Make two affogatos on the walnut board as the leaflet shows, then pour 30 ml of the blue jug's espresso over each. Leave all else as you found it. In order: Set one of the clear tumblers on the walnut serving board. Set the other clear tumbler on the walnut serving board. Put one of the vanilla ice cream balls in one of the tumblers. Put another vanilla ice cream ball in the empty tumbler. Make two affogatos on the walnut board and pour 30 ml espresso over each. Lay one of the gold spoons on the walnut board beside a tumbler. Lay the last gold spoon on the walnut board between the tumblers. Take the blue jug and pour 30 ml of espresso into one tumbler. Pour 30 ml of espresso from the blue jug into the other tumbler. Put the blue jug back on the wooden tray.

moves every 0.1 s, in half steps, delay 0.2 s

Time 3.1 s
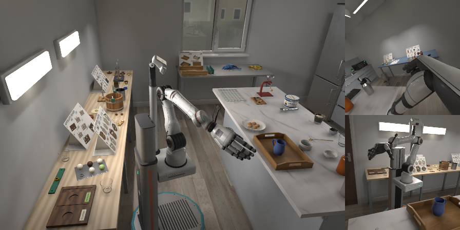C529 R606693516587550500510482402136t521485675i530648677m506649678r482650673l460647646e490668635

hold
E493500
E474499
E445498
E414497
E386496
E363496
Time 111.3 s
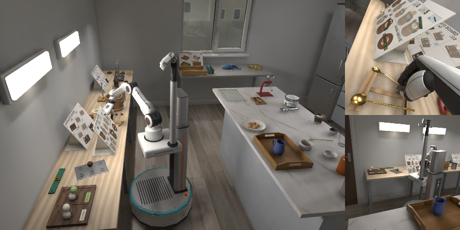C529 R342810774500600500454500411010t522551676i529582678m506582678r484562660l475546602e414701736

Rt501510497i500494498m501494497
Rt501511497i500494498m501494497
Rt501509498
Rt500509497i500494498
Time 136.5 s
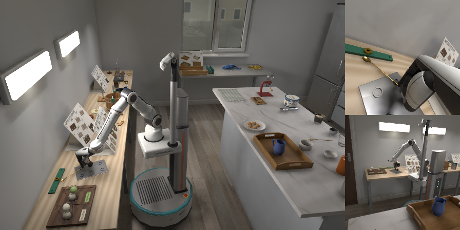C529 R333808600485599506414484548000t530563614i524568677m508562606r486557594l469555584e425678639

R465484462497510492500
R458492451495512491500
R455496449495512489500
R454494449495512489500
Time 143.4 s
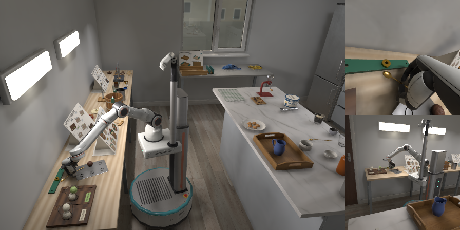C529 R316816581500600500421500561002t525549654i526584656m508562605r486557594l470556585e410700627

R500500502
R500500502
hold
hold
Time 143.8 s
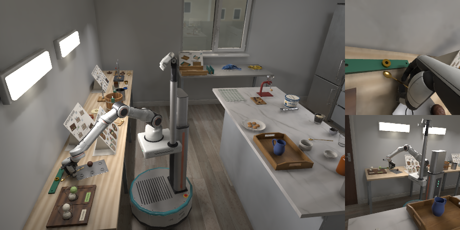C529 R316816581500600500421500561002t525549654i526584656m508562605r486557594l470556585e410700627

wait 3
R502500502
hold
R500502502
hold
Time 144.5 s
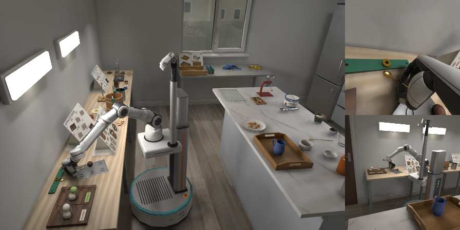C529 R316816581500600500421500561002t525549654i526584656m508562605r486557594l470556585e410700627

R500500502
R502500502i500500501
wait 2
Rt500505500i500496500
hold
Ri500496500
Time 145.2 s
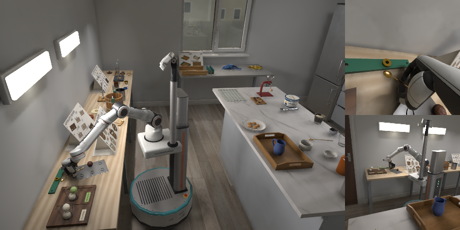C529 R316817581500600500421500561002t525549655i526584656m508562605r486557594l470556585e410700627

Rt500503500i501496501
Rt500503500i501496501
Rt500504500i500496501
Rt500501499i499499499r500500499l500500499
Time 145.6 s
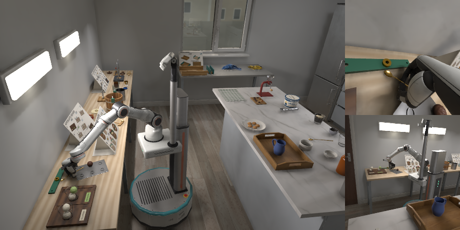C529 R316817581500600500421500561000t525555655i527579656m508562605r486557594l470556585e410700627

Rt500502498i499498498m501500496r500500496l500500496
Rl501500496
Rt501504498i500497499m501500495r500500496l501501496
Rm500500496r500500496l501501496
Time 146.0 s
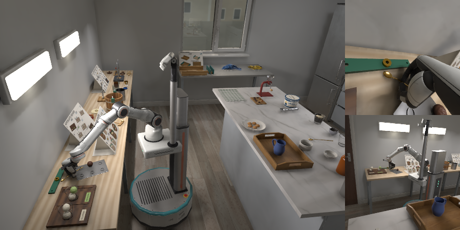C529 R316817580500600500421500561000t524555654i526578656m509562603r486557591l470556582e410700627

Rm500500496r500501496
Rm500500496r500501496l500501497
Rm500500496r500501496l500501497
Rm500500496l500501497
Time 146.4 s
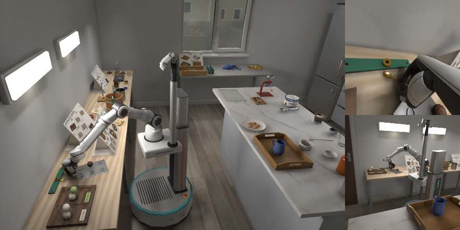C529 R316817580500600500421500561000t524555654i526577656m509562597r486557586l470557578e410700627

Rm500501496r499502498
hold
R500496502
R500492502r500501499
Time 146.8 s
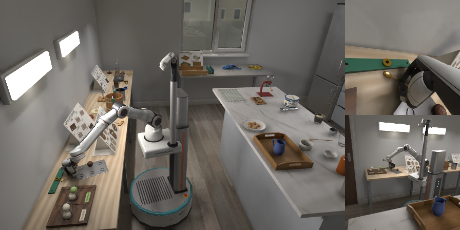C529 R316817580500600500421500561000t524555654i526577656m509563592r486559582l469558574e410700627

R500486502
R500480502
R500478502
R502478502
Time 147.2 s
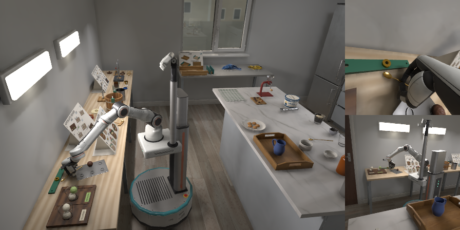C529 R316815580500600500421500561000t524556654i526577656m509563591r486560582l469558574e410700627

R502478502
R500476502
R500476502
R500478502
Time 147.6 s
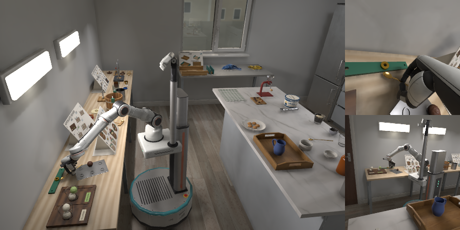C529 R316811580500600500421500561000t524556654i526577656m509563591r486560582l469558574e411698628

R500482502
hold
hold
hold
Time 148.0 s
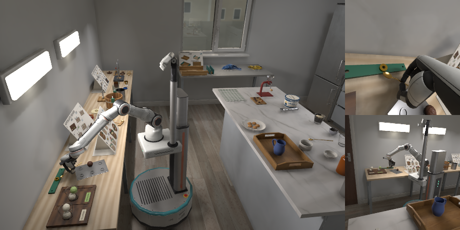C529 R316807580500600500421500561000t524556654i526577656m509563591r486560582l469558574e412696629

R517482492498506500500
R532466480496512499500
R543462471496518499500
R545474472496524498500
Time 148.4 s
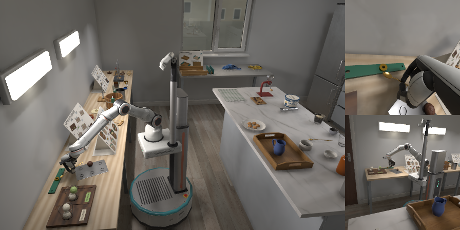C529 R318805579500600499422501563000t524556654i526577656m509563591r486560582l469558574e412696629

R543486475494528497500
R542494479492528497500
R542498479492528497500
R542498479494528497500t500503499i501496499
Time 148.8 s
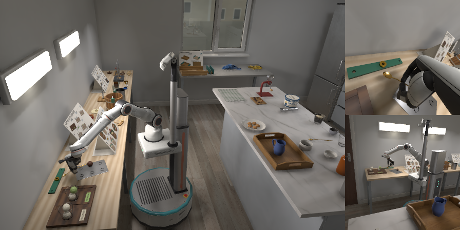C529 R327800573501600494435505576000t524556654i526577656m509563591r486560582l469558574e416695626

R540498481493528495500
R542498479491528495500
R543496477492528497500
R545498474494528497500
